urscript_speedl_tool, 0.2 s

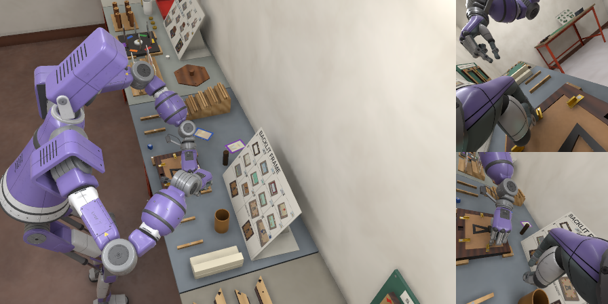R -49 1205 924, 4 100 8, 45 -9 89, 5, tips 15 32 125, 16 61 125, 6 43 74, -10 40 66. L -106 1351 1072, 5 95 -31, -15 31 94, 0, tips 21 -44 80, 18 -44 123, 6 -43 75, -10 -40 66. Base. Camera 1388, 3 73 68, 100 -4 0

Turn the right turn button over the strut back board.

speedl(in_tool([0.000, 0.000, 0.000, 0.00, 0.00, 0.00]), a=5) # right
rq_move(243) # right
set_thumb([0.000, 0.000, 0.000]) # right
set_index([0.000, 0.000, 0.000]) # right
set_middle([0.000, 0.000, 0.000]) # right
set_ring([0.000, 0.000, 0.000]) # right
speedl(in_tool([0.004, 0.000, 0.001, 0.00, 0.00, 0.00]), a=5) # left
rq_move(255) # left
set_thumb([0.000, 0.000, 0.000]) # left
set_index([0.000, 0.000, 0.000]) # left
set_middle([0.000, 0.000, 0.000]) # left
set_ring([0.000, 0.000, 0.000]) # left
set_base([0.000, 0.000, 0.00])
